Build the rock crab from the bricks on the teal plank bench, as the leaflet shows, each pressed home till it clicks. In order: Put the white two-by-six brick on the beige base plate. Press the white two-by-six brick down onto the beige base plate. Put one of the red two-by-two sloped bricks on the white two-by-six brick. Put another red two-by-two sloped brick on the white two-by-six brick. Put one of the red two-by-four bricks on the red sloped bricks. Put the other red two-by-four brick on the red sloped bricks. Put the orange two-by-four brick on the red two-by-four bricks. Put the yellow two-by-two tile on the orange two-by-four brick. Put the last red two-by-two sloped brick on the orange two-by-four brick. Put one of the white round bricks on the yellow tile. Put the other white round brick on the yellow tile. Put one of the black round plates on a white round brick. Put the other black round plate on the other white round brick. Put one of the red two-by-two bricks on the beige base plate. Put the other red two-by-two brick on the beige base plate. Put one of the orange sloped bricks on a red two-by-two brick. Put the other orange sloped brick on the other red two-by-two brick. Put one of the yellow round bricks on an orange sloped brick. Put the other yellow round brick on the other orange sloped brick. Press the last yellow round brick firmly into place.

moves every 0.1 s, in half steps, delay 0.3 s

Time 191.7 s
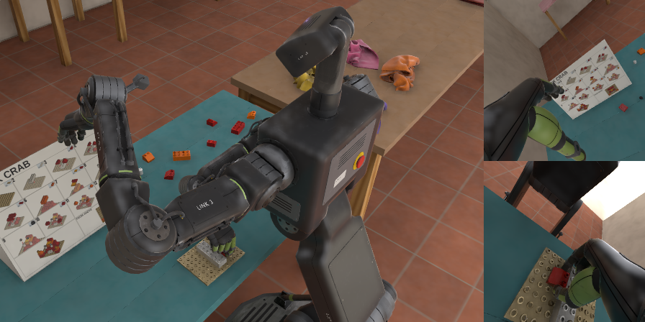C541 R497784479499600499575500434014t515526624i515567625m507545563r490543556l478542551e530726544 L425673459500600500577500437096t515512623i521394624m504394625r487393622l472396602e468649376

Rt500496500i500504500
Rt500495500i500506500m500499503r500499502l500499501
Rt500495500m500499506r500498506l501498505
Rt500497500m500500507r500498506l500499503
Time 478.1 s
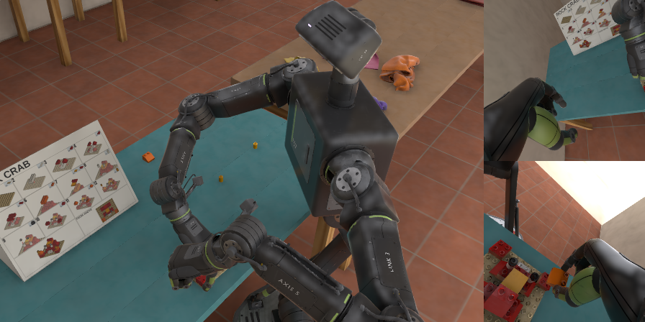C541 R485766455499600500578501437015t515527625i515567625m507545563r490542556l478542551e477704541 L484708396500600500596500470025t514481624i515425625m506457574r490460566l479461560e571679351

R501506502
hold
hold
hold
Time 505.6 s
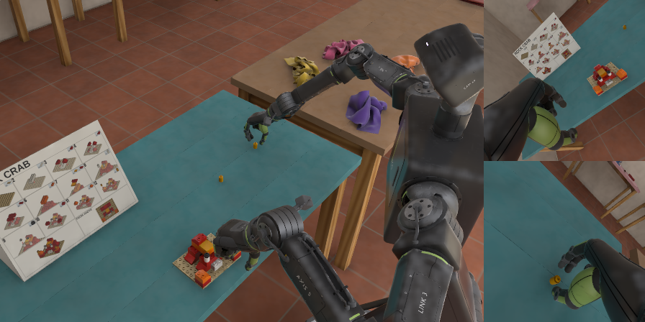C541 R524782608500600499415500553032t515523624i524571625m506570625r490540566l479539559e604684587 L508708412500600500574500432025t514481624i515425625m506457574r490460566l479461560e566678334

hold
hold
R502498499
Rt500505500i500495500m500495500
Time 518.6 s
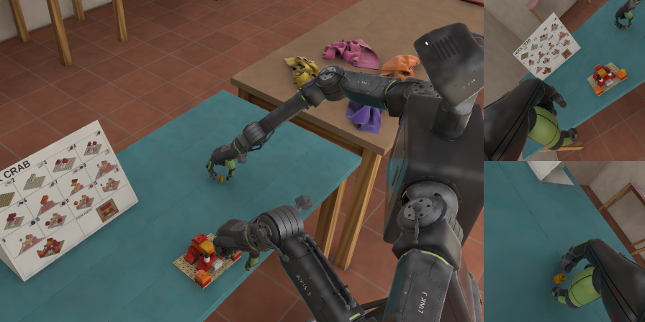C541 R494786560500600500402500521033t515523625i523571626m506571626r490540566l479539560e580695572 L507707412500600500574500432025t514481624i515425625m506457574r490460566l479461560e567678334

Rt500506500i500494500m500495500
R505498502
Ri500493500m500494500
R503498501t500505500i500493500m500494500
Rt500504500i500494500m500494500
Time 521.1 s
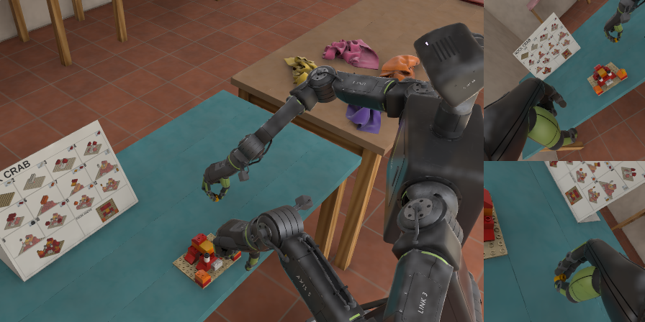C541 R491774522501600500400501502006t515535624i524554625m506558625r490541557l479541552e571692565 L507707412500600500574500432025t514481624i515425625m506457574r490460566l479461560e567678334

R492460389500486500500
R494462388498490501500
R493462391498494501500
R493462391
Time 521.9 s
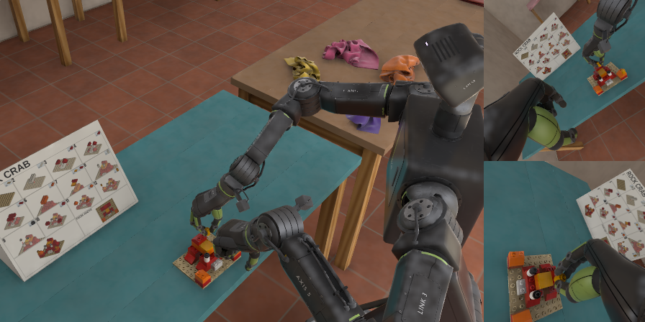C541 R487758472503600499401503485006t515535624i524554625m506557625r490543556l478542551e554687540 L507707412500600500574500432025t514481624i515425625m506457574r490460566l479461560e566678334

R499548451e512574440
R501566484e521578462
R502558499e518554477
R503540501e511530483
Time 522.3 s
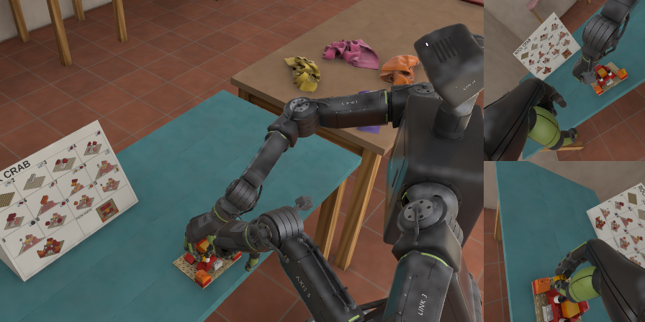C541 R485761450503600499401503485006t515535624i524554625m506557625r490543556l478542551e551695518 L507707411500600500574500432025t514481624i515425625m506457574r490460566l479461560e566678334

R503518501
R503504501
hold
hold
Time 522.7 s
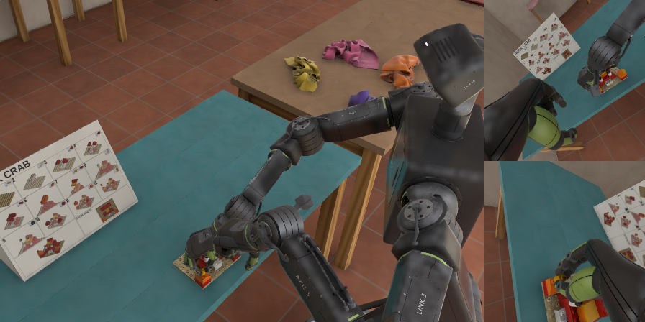C541 R485771450503600499401503485006t515535624i524554625m506557625r490543556l478542551e554702515 L507707412500600500574500432025t514481624i515425625m506457574r490460566l479461560e566678334

hold
hold
R502496504
R503496505
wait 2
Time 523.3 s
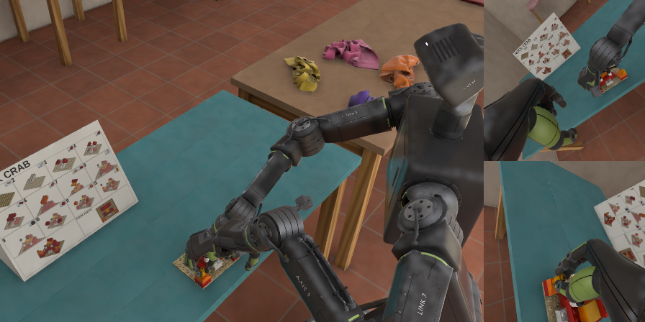C541 R485771450503600499401502485006t515535624i524554625m506557625r490543556l478542551e554703515 L508707412500600500574500432025t514481624i515425625m506457574r490460566l479461560e566678334

hold
R502502499502500495500
R504506498504500491500
R504504498503500492500
R504504498
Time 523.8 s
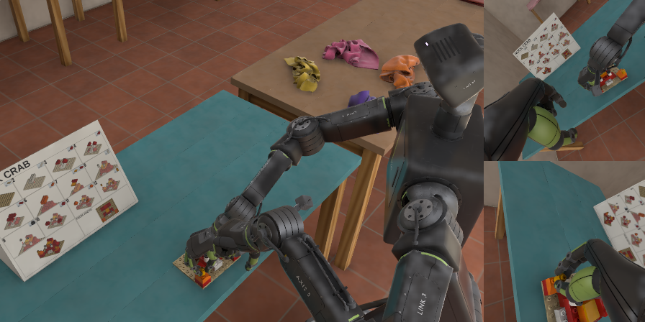C541 R485771451503600499401502485006t515535624i524554625m506557625r490543556l478542551e554703515 L508707412500600500574500432025t514481624i515425625m506457574r490460566l479461560e566678334

R502504504
R500504504
R500504504
R501504502
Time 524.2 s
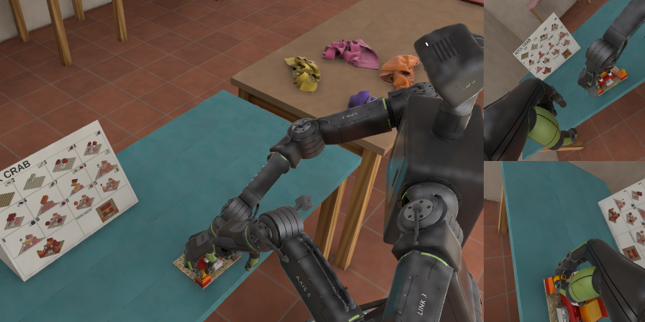C541 R485773450508600501401508485006t515535624i524554625m506557625r490543556l478542551e554703512 L507707412500600500574500432025t514481624i515425625m506457574r490460566l479461560e566678334

hold
hold
hold
R503500501501500502500
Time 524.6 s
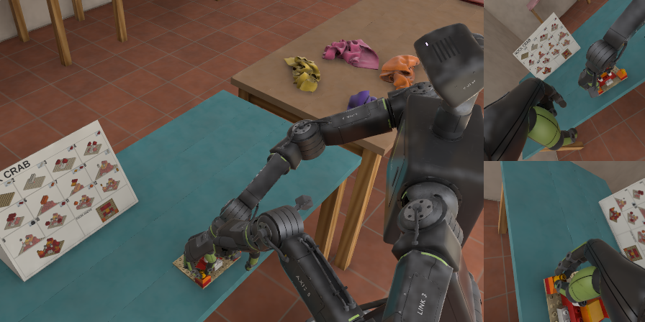C541 R485774450508600501401508485006t515535624i524554625m506557625r490543556l478542551e554703511 L508707412500600500574500432025t514481624i515425625m506457574r490460566l479461560e566678334

R503502501
hold
hold
R504504503t501518494i497490496
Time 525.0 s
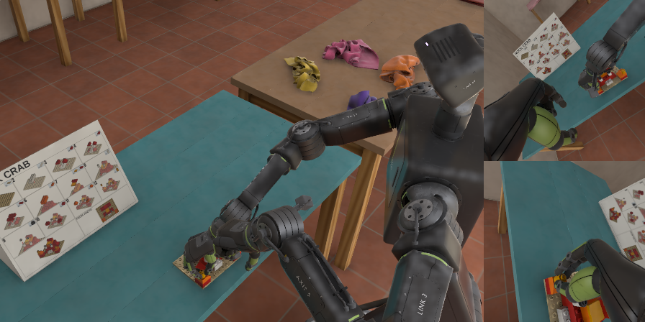C541 R485774450507600501401507485006t515535624i524554625m506557625r490543556l478542551e554703511 L508707412500600500574500432025t514481624i515425625m506457574r490460566l479461560e566678334

R505506502
R505508502
R505506502
R505508502
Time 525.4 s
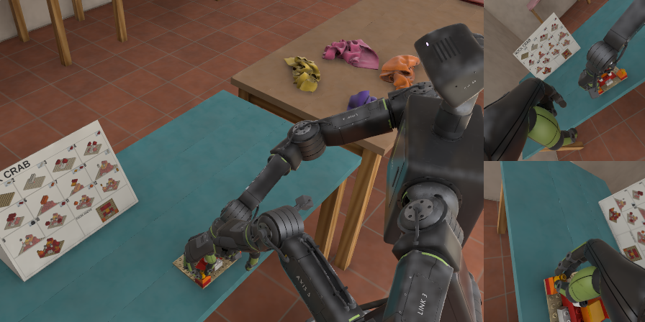C541 R485775450507600501401507485006t515535624i524554625m506557625r490543556l478542551e554703511 L508707412500600500574500432025t514481624i515425625m506457574r490460566l479461560e566678334

hold
hold
hold
R499494503 L501492502
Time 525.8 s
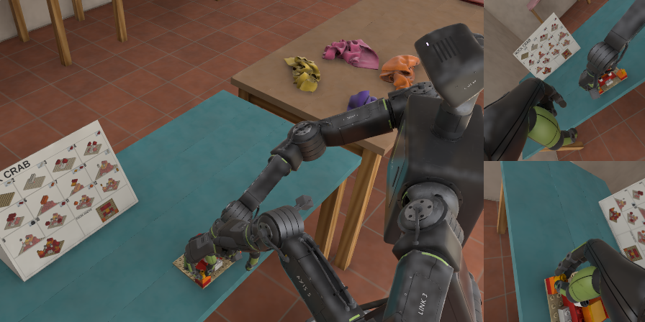C541 R485775450507600501401507485006t515534624i524554625m506557625r490543556l478542551e554704511 L508707412500600500574500432025t514481624i515425625m506457574r490460566l479461560e566678334

R498490505
R500492504
R505496502
R504498500
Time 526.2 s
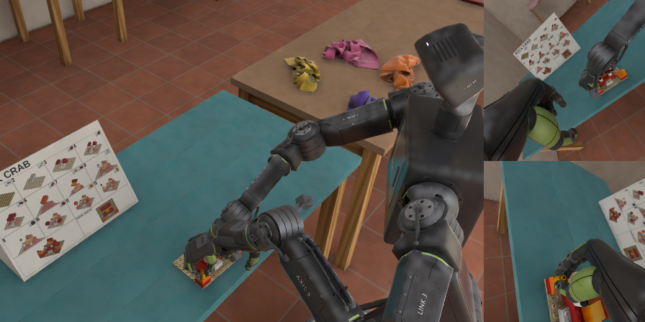C541 R484775450507600501401507485006t515534624i524554625m506557625r490543556l478542551e554703511 L507707412500600500574500432025t514481624i515425625m506457574r490460566l479461560e566678334

R501502502
R499504503
hold
R502504504
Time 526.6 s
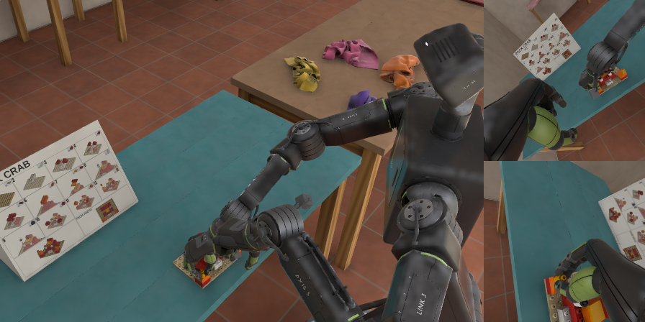C541 R484775451507600501401507485006t515534624i524554625m506557625r490543556l478542551e554703511 L507707412500600500574500432025t514481624i515425625m506457574r490460566l479461560e566678334

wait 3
R502506504
hold
R505508504
hold
hold
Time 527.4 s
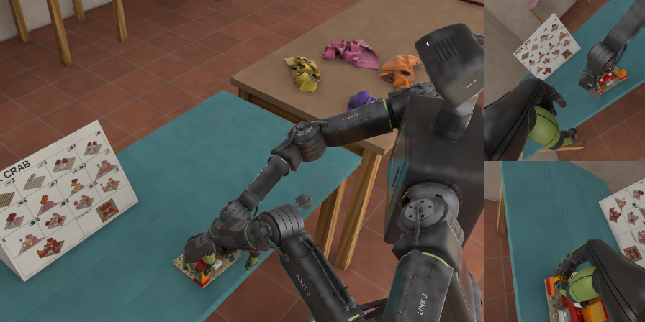C541 R484775451507600501401507485006t515534625i524553625m506557625r490543556l478542551e554703510 L508707412500600500574500432025t514481624i515425625m506457574r490460566l479461560e566678334

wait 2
R503496501500500500500t501510497i499496498m500496498 L503494501
Rt501500500i500499500m500499500
Rt500498500i500502500m500502500
R504492503t500496500i500504500m500504500 L504496503
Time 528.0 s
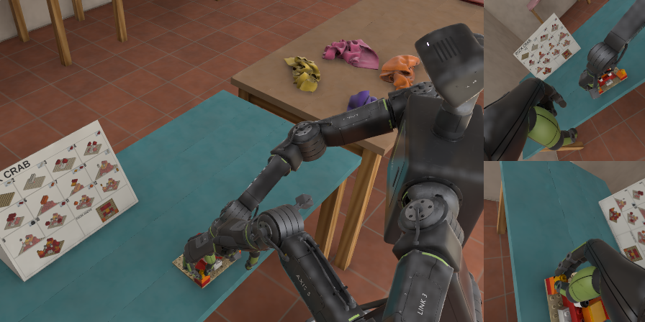C541 R484775451507600501401507485006t515534625i524553625m506557625r490543556l478542551e554703511 L508707412500600500574500432025t514481624i515425625m506457574r490460566l479461560e566678334

R504474503t500492500i501513500m500510500r500499502l500499502
R503456501i501513500m500509500r500497503l500499504
R498464501499500503500t500497500i499509500m500505500r500499505l500499503
R494480501i499502500r500499503l501498503
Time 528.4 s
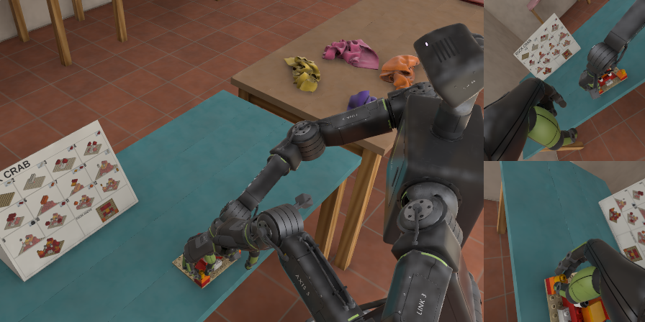C541 R484774451507600501401507485013t515531625i524557625m506560625r490543556l478542551e554702512 L507706412500600500574500432025t514481624i515425625m506457574r490460566l479461560e566678334

R485492501498500505500l501498503
R479496499498500510500r500499505l501499503
R484500499500500509500m501500500
R491502500r500500504l500500502
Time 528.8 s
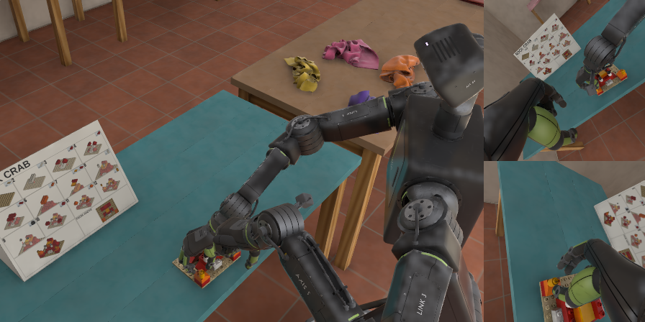C541 R483768451506600501401506485027t515526625i524568625m506567625r490541560l478540555e553700513 L507706412500600500574500432025t514481624i515425625m506457574r490460566l479461560e566678334

R498508501499500503500r500500502
R503514501l500500501
R504510503
hold
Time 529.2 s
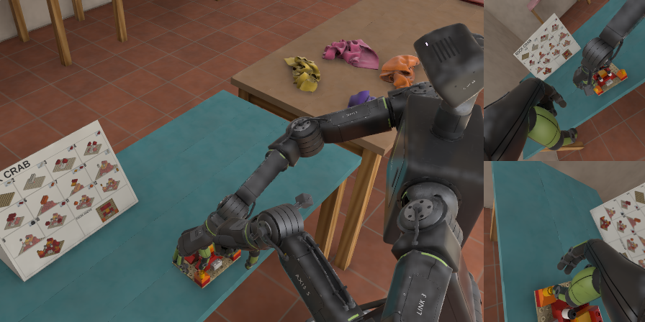C541 R479768450501600501401501485026t515526625i524567625m506567625r490540565l479539558e553700511 L507706412500600500574500432025t514481624i515425625m506457574r490460566l479461560e566678334

hold
R504502503t500501499
R504508503
R504514503
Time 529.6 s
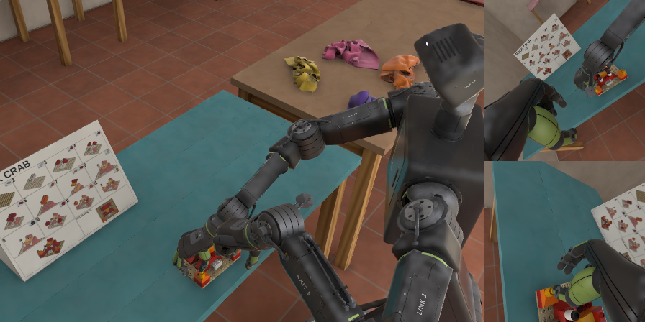C541 R479771450500600500401500485026t515526625i524567625m507567625r490540566l478539559e553701510 L508706412500600500574500432025t514481624i515425625m506457574r490460566l479461560e566678334

R504514503
R504514503500500500500t502502500
Rt502501501
hold
hold
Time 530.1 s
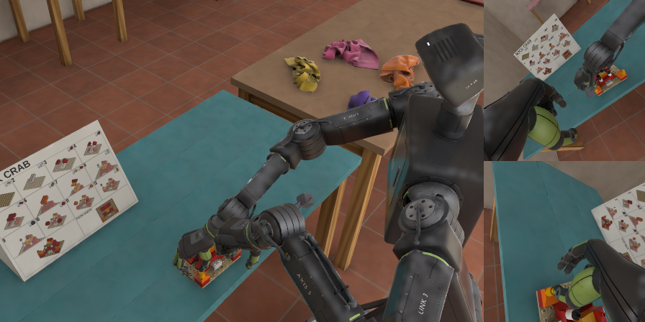C541 R479771450500600500401500485025t514527624i524567625m507567625r490540566l478539559e553702509 L508706412500600500574500432025t514481624i515425625m506457574r490460566l479461560e566678335

Rt502502501
Rt503502501
hold
R501498502500500500500 L501494502
R504496503
R503492501
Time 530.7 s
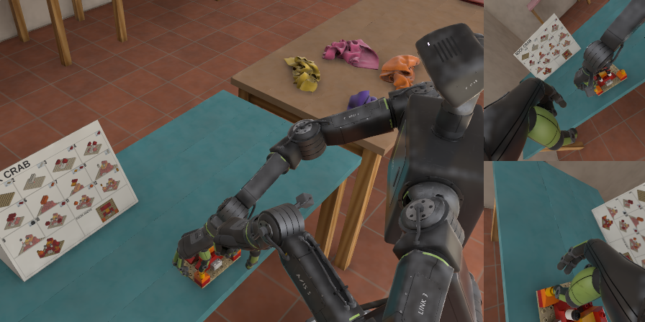C541 R479771450501600500401501484025t514527625i524567625m507567625r490540566l478539559e553702509 L508706412500600500574500432025t514481624i515425625m506457574r490460566l479461560e566678335

R505484502t499499499
R504480503
hold
Rt499499500
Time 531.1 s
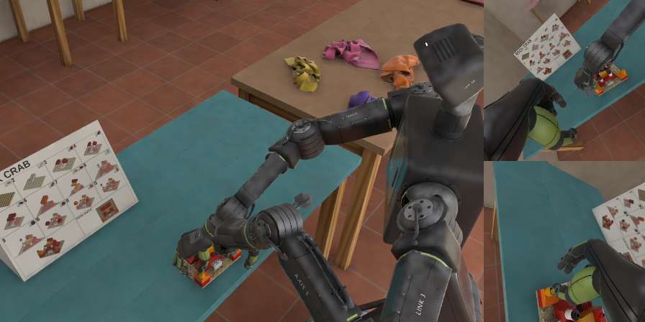C541 R479770450501600500401501484024t517528625i524567625m507567625r490540566l478539559e553701510 L507706412500600500574500432025t514481624i515425625m506457574r490460566l479461560e565678335

hold
hold
hold
hold
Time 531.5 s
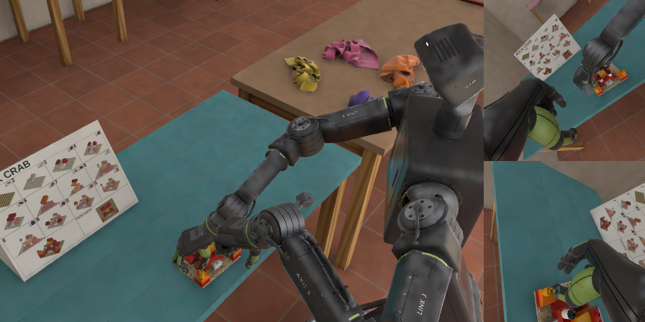C541 R479768450501600500401501484025t516527624i524567625m507567625r490540566l478539559e553700511 L508705412500600500574500432025t514481624i515425625m506457574r490460566l479461560e566678335

R504498500
hold
hold
hold
R504480503t500488500i500512500m500512500
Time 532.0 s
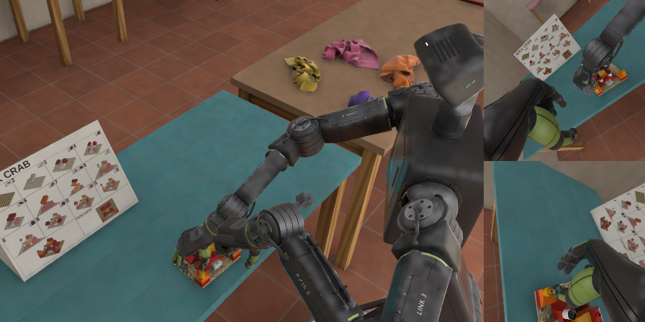C541 R479768450501600500401501484025t515527624i524567625m507567625r490540566l478539559e553700511 L507705412500600500574500432025t514481624i515425625m506457574r490460566l479461560e566678335

R505458504t500478500i500522500m500522500
R511432512i500520500
R524416524500502500500
R539410541500506500500
R551414555500506500500t500498500
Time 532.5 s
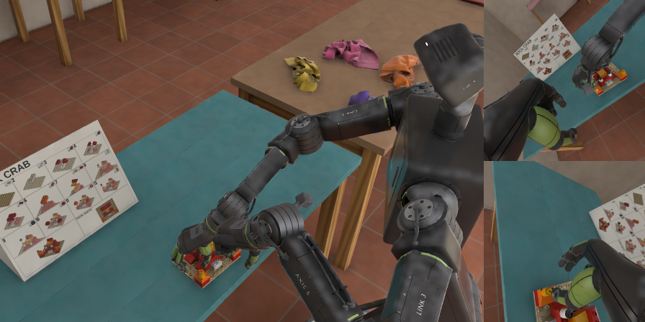C541 R479764450501600500401501484046t515517625i524578626m507578625r490540566l478539559e552698513 L507706412500600500574500432025t514481624i515425625m506457574r490460566l479461560e566678335

R561424565499506498500e511470587
R567436573499508498500
R573452579499510498500
R576464582501510497500
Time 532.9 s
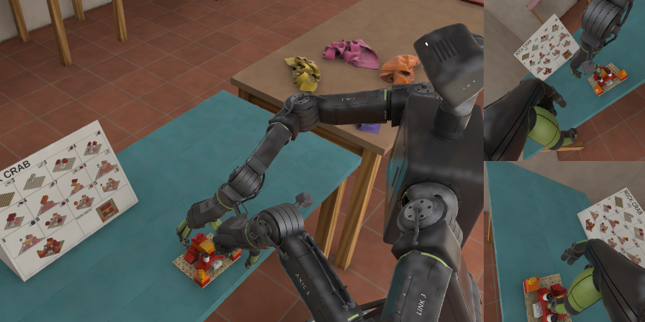C541 R488744460500600500401500488069t515504624i524589626m507589625r490540566l478539559e552688533 L507705412500600500574500432025t514481624i515425625m506457574r490460566l479461560e566678335

R576474582501508497500
R573482579502508499500
R569492577502508499500
R564498568501508497500
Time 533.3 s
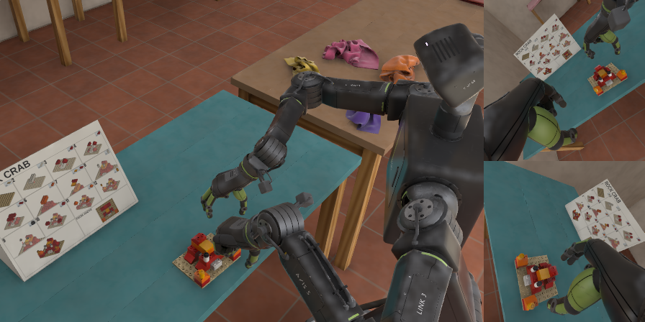C541 R504735477500600500400500495070t515504624i524589626m507589625r490540566l478539559e560684553 L507705412500600500574500432025t514481624i515425625m506457574r490460566l479461560e566678334

R549500551499506498500
R534500534
R518500518501502497500
hold
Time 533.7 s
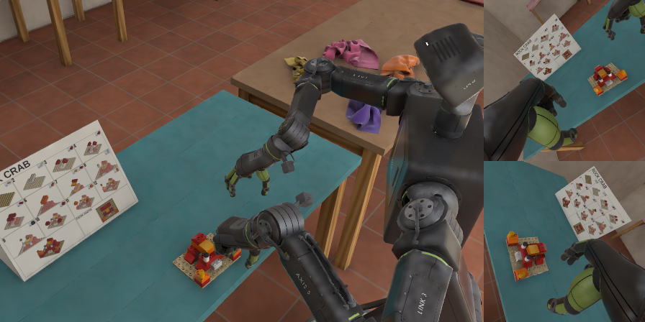C541 R518733492500600500400500501070t515504624i524589626m507589625r490540566l478539559e570683566 L508705412500600500574500432025t514481624i515425625m506457574r490460566l479461560e566678334

hold
hold
hold
hold
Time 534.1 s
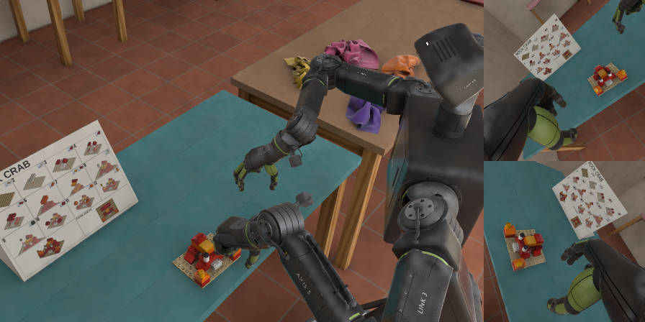C541 R520733495501600500400501502070t515504624i524589626m507589625r490540566l478539559e571683568 L507705412500600500574500432025t514481624i515425625m506457574r490460566l479461560e566678334

hold
hold
hold
hold
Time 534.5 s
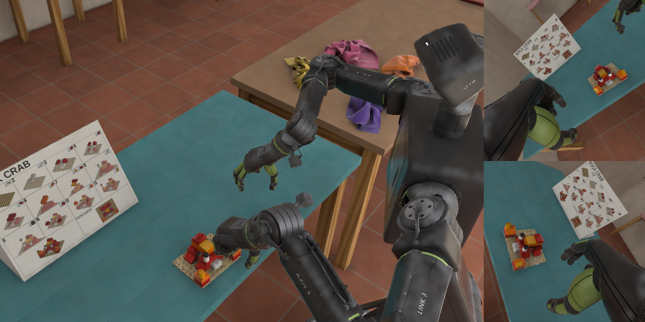C541 R520733495501600500400501502070t515504624i524589626m507589625r490540566l478539559e571683568 L507705412500600500574500432025t514481624i515425625m506457574r490460566l479461560e566678334

hold
hold
hold
hold
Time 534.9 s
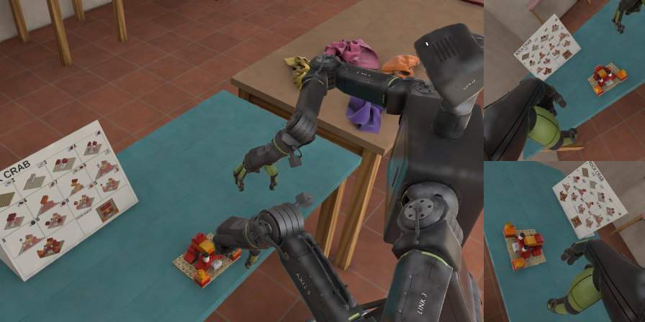C541 R520733495501600500400501502070t515504624i524589626m507589625r490540566l478539559e571683568 L507705412500600500574500432025t514481624i515425625m506457574r490460566l479461560e566678334

hold
hold
hold
hold
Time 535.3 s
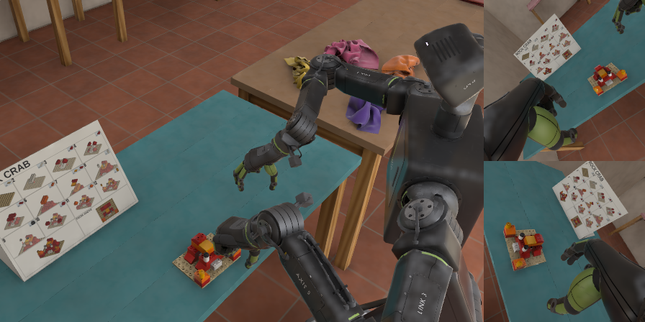C541 R520733495501600500400501502070t515504624i524589626m507589625r490540566l478539559e571683568 L507705412500600500574500432025t514481624i515425625m506457574r490460566l479461560e566678334

done
